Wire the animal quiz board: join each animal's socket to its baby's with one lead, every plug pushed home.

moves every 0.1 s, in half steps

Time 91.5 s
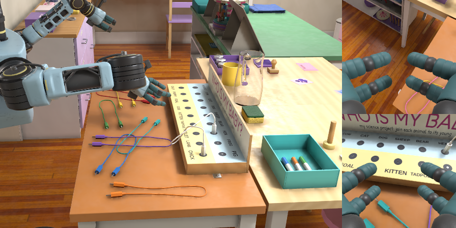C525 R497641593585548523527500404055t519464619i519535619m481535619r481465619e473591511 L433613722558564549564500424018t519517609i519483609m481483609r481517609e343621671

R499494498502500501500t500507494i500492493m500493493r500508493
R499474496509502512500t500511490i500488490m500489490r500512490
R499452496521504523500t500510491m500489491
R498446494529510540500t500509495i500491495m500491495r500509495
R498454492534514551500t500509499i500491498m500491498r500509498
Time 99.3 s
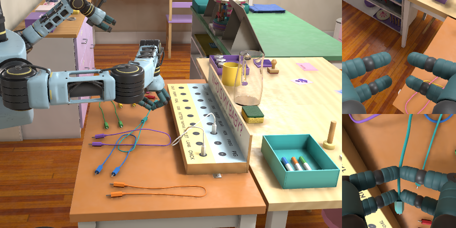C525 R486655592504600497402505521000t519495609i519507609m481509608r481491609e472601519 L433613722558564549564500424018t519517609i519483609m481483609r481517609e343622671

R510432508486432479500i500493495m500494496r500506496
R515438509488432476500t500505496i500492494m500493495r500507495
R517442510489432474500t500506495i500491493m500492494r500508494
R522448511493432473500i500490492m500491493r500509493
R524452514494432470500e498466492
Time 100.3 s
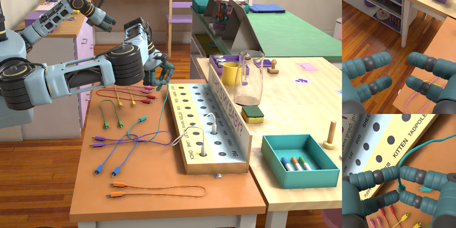C525 R497632599545589509439538431000t519495609i519507609m481507607r481493607e471588518 L433614722558564549564500424018t519517609i519483609m481483609r481517609e343621671

R537486523503442456500i500495497r500502499
R538492525502446452500t500504497i500494496m500497498r500503498
R540498527503448450500i500493496
R543502528502452444500t500505497m500496498r500504498
R544504532501458440500i500492494m500496497r500504497
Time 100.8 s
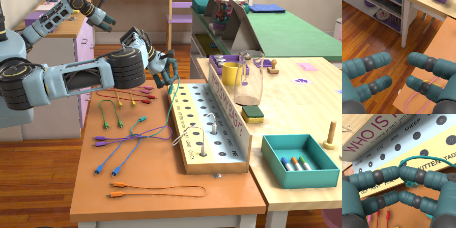C525 R506630606565569531485552416000t519495609i519507609m481506607r481494607e472589512 L433613722559564549564500424018t519517609i519483609m481483609r481517609e343621671

R544504534497466435500t500506496m500495497r500505497
R545504538493476434500i500491493r500505496
R541504539488484431500t500507495i500490493m500494496r500506496
R541504537483492430500
R534506534478500431500i500489492r500507495
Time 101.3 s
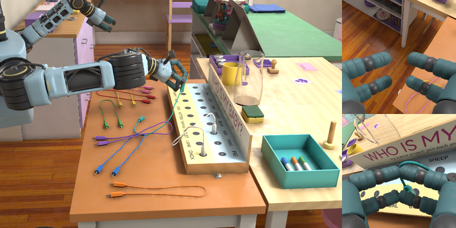C525 R516631614583537541523543413000t519495609i519507609m481506607r481494607e472592517 L433613722558565549564500424018t519517609i519483609m481483609r481517609e343621671

R528508528474506432500
R520516522467512436500
R512526515463514439500
R505548509466514451500
R501564502474512465500
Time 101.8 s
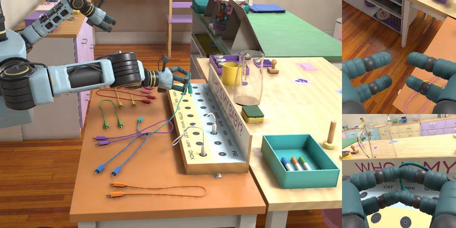C525 R520634618595509531530512405000t519495609i519507609m481506607r481495607e467598532 L433613722558565549564500424018t519517609i519483609m481483609r481517609e343621671

R498554499484508479500
R499532496
hold
R497500497500500500500
hold
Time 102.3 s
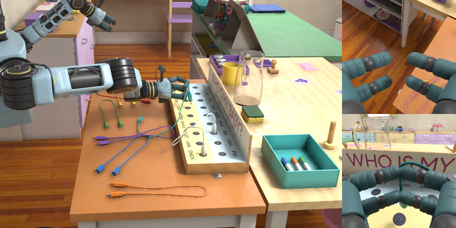C525 R520642618596500526526500404000t519495609i519507609m481506607r481495607e464603537 L433613722558564549564500424018t519517609i519483609m481483609r481517609e343621671

R499498498
hold
hold
hold
R488510501e491502515
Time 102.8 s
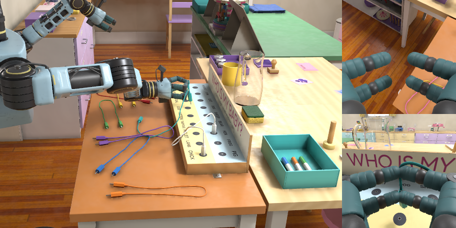C525 R520642618596500527527500404000t519495609i519507609m481506607r481495607e464603537 L433613722558564549564500424018t519517609i519483609m481483609r481517609e343621671

R478520504e489512520
R477520506
R485516504
R495510503
R502508499
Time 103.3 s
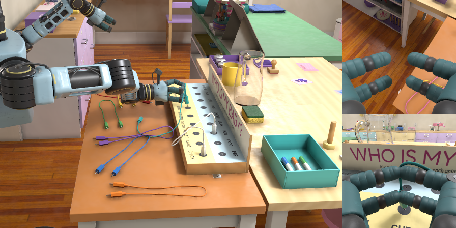C525 R517645620596500527527500404000t519495609i519507609m481506607r481495607e463605539 L433614722558564549564500424018t519517609i519483609m481483609r481517609e343621671

R504508499
R504510499
R503508497
R503508497
R505506495
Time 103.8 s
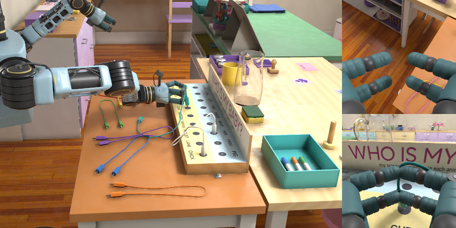C525 R518647620596500527527500404000t519495609i519507609m481506607r481495607e462606540 L433613722558564549564500424018t519517609i519483609m481483609r481517609e343621671

R504506493
hold
hold
hold
hold
R504502493
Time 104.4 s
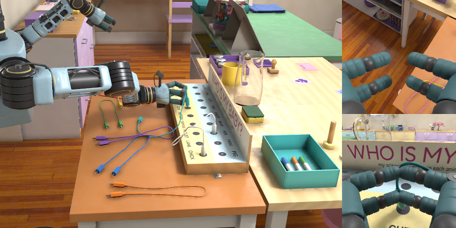C525 R519647619596500527527500404000t519495609i519507609m481506607r481495607e463607540 L433613722558564549564500424018t519517609i519483609m481483609r481517609e343621671

R505502488
R507504486
R507504486
R505506488
R502506493
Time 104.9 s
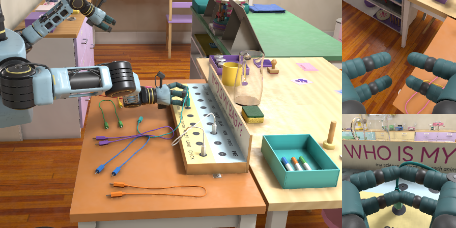C525 R520648618596500527527500404000t519495609i519507609m481506607r481495607e463606538 L433613722559564549564500424018t519517609i519483609m481483609r481517609e343621671

hold
hold
R500500500
R501500502t500502497i500494495m500498498r500502498
R507498504t500494499i500503498m500506501r500494501
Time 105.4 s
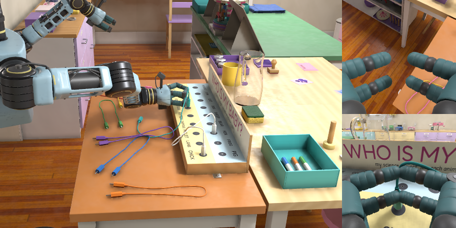C525 R520648618596500527527500404000t519495609i519507609m481506607r481495607e463607538 L433613722558564549564500424018t519517609i519483609m481483609r481517609e343621671

R514496505t500488500i500510500m500511502r500488502
R513496503t500488501i500511501m500511502
hold
Rt500497500
Rt500505499i500495500m500495500r500505500
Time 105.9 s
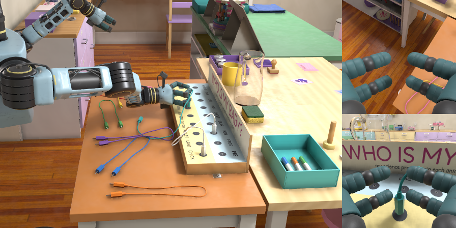C525 R522648619596500527527500404019t519482610i519517609m481517609r481483609e463607539 L433613722558564549564500424018t519517609i519483609m481483609r481517609e343621671

Ri500495500m500495500r500505500
Rt500505500i500495500m500495500r500505500
Rt500505500i500495500m500495500r500505500
Rt500505500i500495500m500495500r500505500
Rt500505500i500495500m500495500r500505500
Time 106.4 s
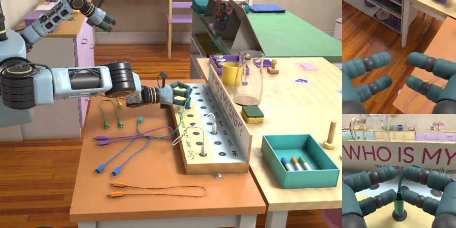C525 R522648619596500527527500404004t519490609i519510609m481510609r481490609e463607539 L433613722558564549564500424018t519517609i519483609m481483609r481517609e343621671

Rt500505500i500495500m500495500r500505500
Rt500505500i500495500m500501500r500500499
Rt500505500i500495500r500499499
Rt500505500i500494499m500501499
Rt500505499i500493498
Rt500502497i500496496m500497498r500503498
Rt500505495i500492493m500493496r500507496
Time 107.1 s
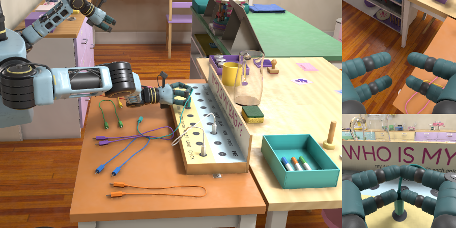C525 R522648619596500527527500404000t519495611i519507612m481510609r481490609e463607539 L433613722558564549564500424018t519517609i519483609m481483609r481517609e343621671

Rt500507493i500489490m500490494r500510494
Ri500489491m500491494
Rt500506495i500490492m500494496r500506496
Rm500493495r500507495
Rt500507495i500489492m500492495
Ri500489491m500492494r500508495
Ri500488491m500491494r500509494
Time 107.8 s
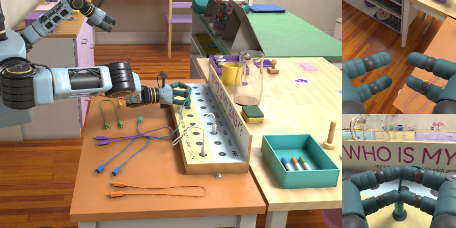C525 R522648619596500527527500404000t519496609i519506610m481507608r481493608e463607539 L433613722558564549564500424018t519517609i519483609m481483609r481517609e343621671

R499504496
R499512496i500488490
R499520496m500491493
R499524498
R499528498
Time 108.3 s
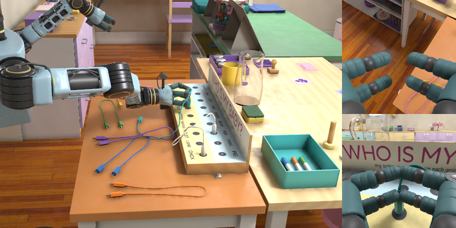C525 R522648619596499526526500404000t519496609i519506610m481507609r481493609e463608539 L433613722559564549564500424018t519517609i519483609m481483609r481517609e343621671

R501530498
R501530498
hold
hold
R504510499
R504500499
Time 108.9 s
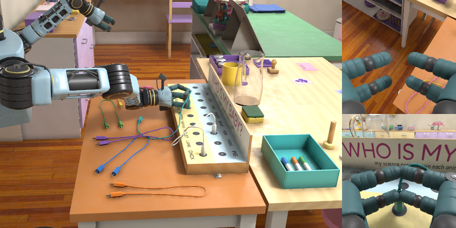C525 R521650618596500526526500404000t519496609i519506610m481507608r481493609e462609540 L432613722559564549564500424018t519517609i519483609m481483609r481517609e343621671

R504498499t500502497i500494494m500496496r500504496
Rt500494499i500504497m500504499r500496499
Rt500488500i500511499m500509501r500490501
Rt500488500i500511500m500511502r500489502
Rm500510502r500489502
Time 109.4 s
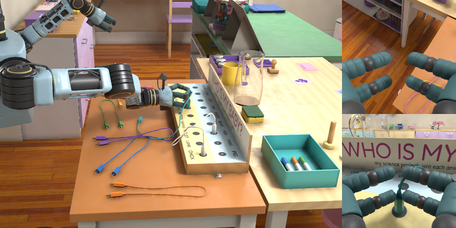C525 R522650619596501527527500404011t519486609i519513609m481514608r481486608e463608539 L434614722558565549564500424018t519517609i519483609m481483609r481517609e343621671

Rm500505501r500494501
Rt500499500i500503500m500501500r500498500
Rr500501500
Ri500501500
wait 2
R490496494t500498500i500502500m500502500r500498500
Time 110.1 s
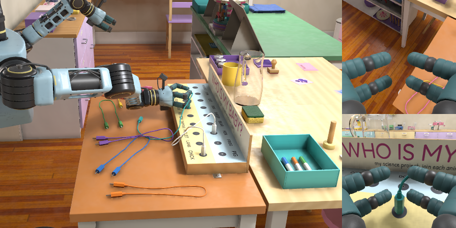C525 R522650619596500527527500404019t519482609i519518609m481518609r481482609e463608539 L433613722558564549564500424018t519517609i519483609m481483609r481517609e343621671

R481492493t500494500i500506500m500506500r500494500
R471486491499500504500t500494500i500506500
R461480494497500511500t500495500i500505500m500505500r500495500
R451478494495500520500t500495502i500505502m500505502r500495502
R443482496493500529500
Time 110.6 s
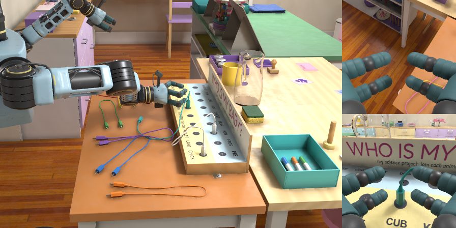C525 R517648618596504527527500404031t519476609i519523609m481524609r481476609e464604537 L433613722558564549564500424018t519517609i519483609m481483609r481517609e343621671

R437484496490500534500t500491507i500510507m500510507r500491507
R431486496489500538500t500496503i500504503m500504503r500496503
R426490495488500540500t500487513i500514514m500514514r500486514
R424492495488500540500t500492507i500509507m500508507r500491507
R431494496490500540500t500487514i500513515m500513515r500486515
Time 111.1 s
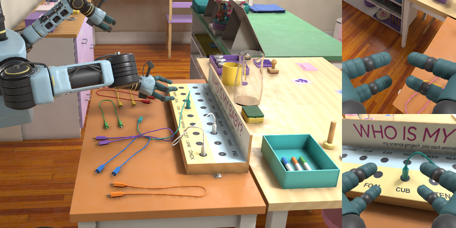C525 R504645617592529526527500404054t519465620i519534619m481534619r481466619e466598534 L433613722558564549564500424018t519517609i519483609m481483609r481517609e343621671

R439496496489500538500t500491510i500509510m500509510r500491510
R460496496493500527500i500507508m500507508
R477498498
Rr500499501
hold
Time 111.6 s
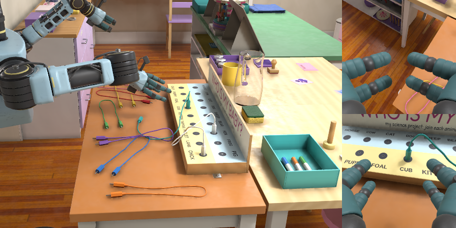C525 R494645617585548524527500404077t519453631i519546631m481546631r481454631e466596533 L433613722558564549564500424018t519517609i519483609m481483609r481517609e343621671

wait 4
R501500496
hold
hold
hold
B500500499
B499502491
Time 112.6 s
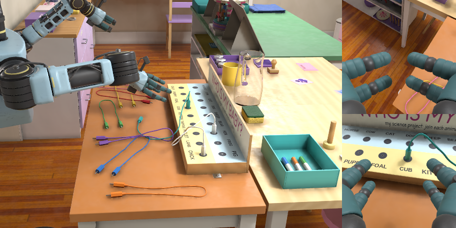C525 R494646617584548524527500404077t519453632i519546631m481546631r481454631e466596533 L433613722559564549564500423018t519517609i519483609m481483609r481517609e343621671

B499506477
B498510459
B497513445
B497515435
B497516430
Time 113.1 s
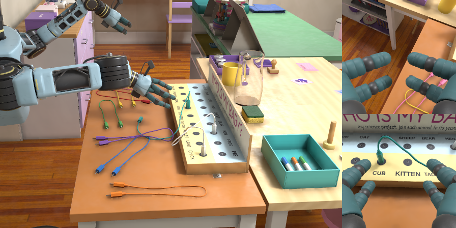C525 R499646603587548513515500401077t519453632i519546631m481546631r481454631e460596521 L452614715564565541554500416018t519517609i519483609m481483609r481517609e359621676

B497517429
B497516433
B497514442
B498510455
B498506472
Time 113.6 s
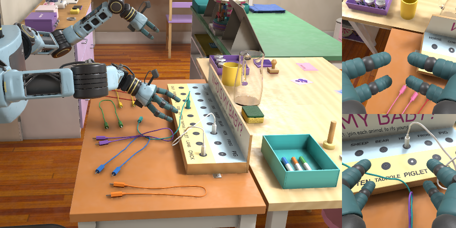C525 R504646574587548491490500401077t519453632i519546631m481546631r481454631e448596506 L486614694572565524532500405018t519517609i519483609m481483609r481517609e383621680

B499502488
hold
R498498499500502500500
hold
hold
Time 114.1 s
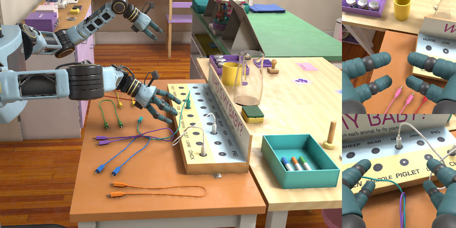C525 R504646572587548489487500401077t519453632i519546631m481546631r481454631e446596505 L489613692573564523530500405018t519517609i519483609m481483609r481517609e385621680

hold
hold
R497468497514492492500t500504497i500494494m500495494r500505494
R497442495527484485500t500511487i500485484m500486484r500514484
R494432491541474477500t500514484i500483482m500483482r500517482
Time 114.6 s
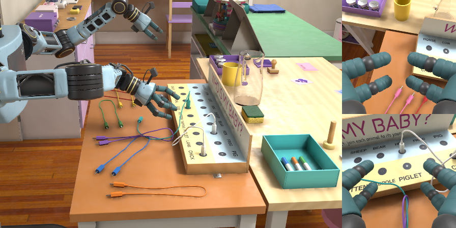C525 R504640572589545497492509401060t519461625i519537623m481538623r481462623e446595502 L489614692573565523530500405018t519517609i519483609m481483609r481517609e385621680

R491446490551468474500t500514484i500487485m500486485r500514485
R487462489555462475500t500510489i500491490m500491490r500509490
R482474488556456477500t500509493i500492494m500492494r500508494
R476484486553450480500t500508496i500492496m500492496r500508496
R466490482549444483500t500504499i500497499m500497499r500503499
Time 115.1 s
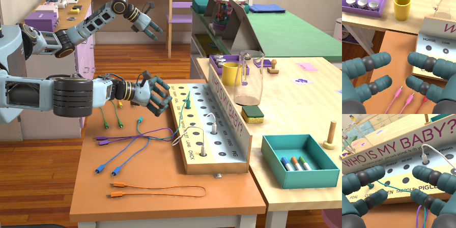C525 R501633571590523536523543413029t519477610i519522609m481522610r481478610e444596481 L489613692573564523530500405018t519517609i519483609m481483609r481517609e385621680

R457496480543440489500t500503498i500495498m500495498r500505498
R449498478538434494500t500505500i500496500m500496500r500504500
R442502478529432501500t500503498i500496498m500496498r500504498
R438502477519428507500t500503500i500498500m500497500r500503500
R436504476506430513500t500502499i500496498m500496498r500504498
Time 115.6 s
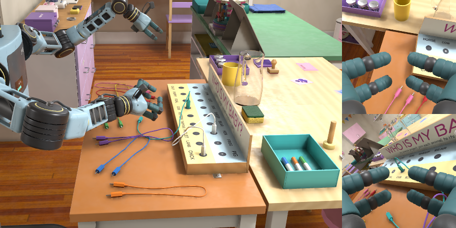C525 R491632568568509572555559441021t519481608i519518608m481518609r481482608e433604458 L489613692573564523530500405018t519517609i519483609m481483609r481517609e385621680

R436504476494432518500t500500501i500500501m500500501r500500501
R434502476481436524500t500502499i500496498m500496498r500504498
R432500479472440528500t500500501i500501501m500501501r500499501
R429494484461446531500e494432493
R429494488453452533500e503412505
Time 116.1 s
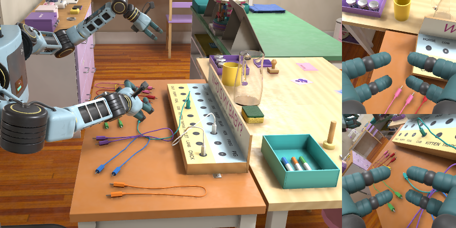C525 R475632565525530592566565461018t519483609i519517608m481517609r481483609e424601449 L489613692573564523530500405018t519517609i519483609m481483609r481517609e385621680

R427494490443462534500
R429494490436470533500
R431494489432480531500
R433494491429488527500
R438496494425496522500
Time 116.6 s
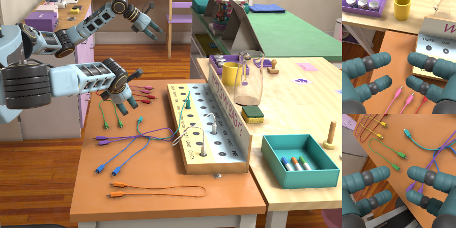C525 R461632563499569572560558445019t519482609i519517609m481517609r481483609e426580455 L489613692573564523530500405018t519517609i519483609m481483609r481517609e385621680

R445498496424502516500
R454504498423508512500e507390610
R461510500423512508500e504400623
R469518502426516503500e499412635
R476528502429518498500
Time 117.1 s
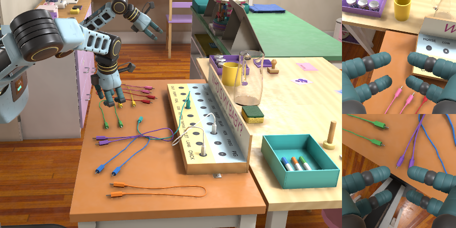C525 R452635562495595532552530420019t519482609i519518609m481517609r481483609e428559477 L489613692573564523530500405018t519517609i519483609m481483609r481517609e385621680

R484554502438518494500
R490574501450516492500
R496564499469510494500
R497538497
hold
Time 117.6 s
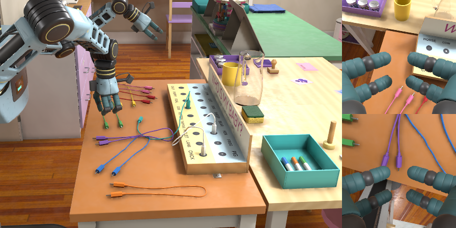C525 R451646562500600500544500410019t519482609i519517609m481517609r481483609e429554498 L489614692573565523530500405018t519517609i519483609m481483609r481517609e385621680

hold
hold
hold
R507532504505506503500t500502499i500498499m500498499r500502499
R516564506509510504500t500504497i500495497m500495497r500505497
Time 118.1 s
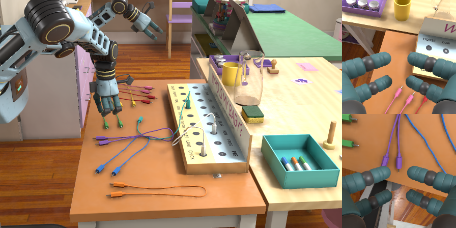C525 R451647562500600501544500410019t519483609i519517609m481517609r481483609e429555498 L489613692573564523530500405018t519517609i519483609m481483609r481517609e385621680

R523590508514514507500t500502499i500498499m500498499r500502499
R522598506516514506500t500503498i500495497m500495497r500505497e539552514
R518600506516514506500t500499502i500501502m500501502r500499502e540558510
R513598503516514504500e541568499
R507582502e539570490
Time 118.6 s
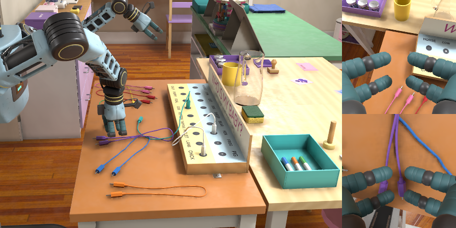C525 R455668564495599511534512407014t519485609i519515608m481514609r481485608e437566500 L489613692573564523530500405018t519517609i519483609m481483609r481517609e385621680

R504562499e531562485
R499540498e522546488
R498526499502500499500e513530493
R498514499e507520496
hold
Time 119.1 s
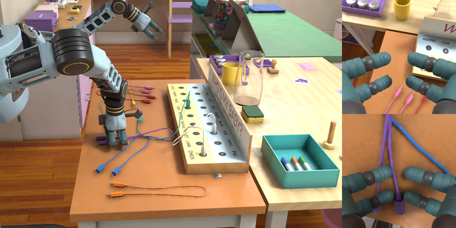C525 R456675564495599513533514406014t519484609i519514607m481514607r481485609e442574498 L488613692573564523530500405018t519517609i519483609m481483609r481517609e385621680

Rt500505500i500497502m500497502r500505500
Ri500497502m500497502
Rt500505500i500497502m500497502r500505500
Rt500505500i500497502m500497502r500505500
Rt500505500i500497502m500497502r500505500
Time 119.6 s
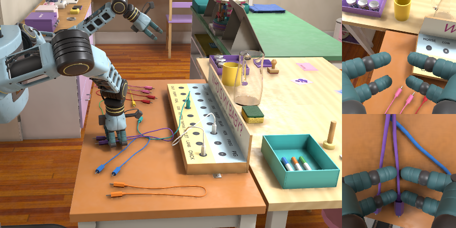C525 R456675564495599513533514406002t519491609i519509607m481509607r481490609e442575498 L488613692573564523530500405018t519517609i519483609m481483609r481517609e385621680

Rt500505500i500497502m500502502r500499500
Rt500505500i500496501r500499500
Rt500505500i500496501
Rt500505500i500496501
Rt500502498i500498499m500498500r500503498
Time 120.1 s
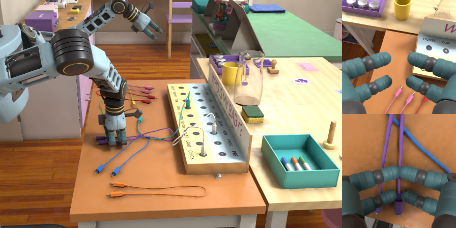C525 R456675565496599513533514407000t519494610i519507609m481510608r481489609e442575498 L488613692573564523530500405018t519517609i519483609m481483609r481517609e385621680

Rt500504496i500494496m500494497r500508495
Rt500507494i500491493m500490494r500511493
Ri500491493
R499502496i500491494
R499494496
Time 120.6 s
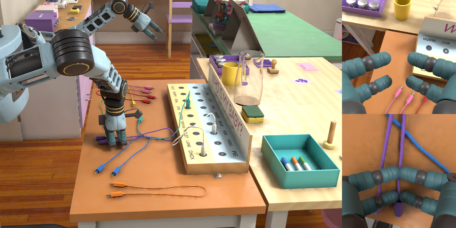C525 R456675564496599513533514407000t519494609i519507608m481508607r481492608e442575498 L488613692573564523530500405018t519517609i519483609m481483609r481517609e385621680

R499484496
R497470497
R498450499t500505497i500494496m500495497r500505496
R496450499t500503498i500496498m500498499r500503498
R498464499
